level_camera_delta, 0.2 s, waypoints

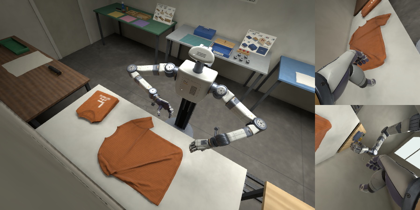R 110 855 601, -6 -4 -100, 99 9 -6, 64, tips 15 7 124, 21 86 125, 4 86 125, -12 87 121, -27 89 109. L 359 991 410, -1 100 -9, 98 -1 -21, 63, tips 15 -7 124, 21 -86 125, 4 -86 125, -12 -87 122, -27 -89 109. Base. Camera 1183, 5 77 63, 100 -7 0

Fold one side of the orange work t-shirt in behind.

R448547501532529465500i500500500m500500500r500500500l499500500 L500500500500499501499t500500499m500500500r500499500l500500500 B500500500
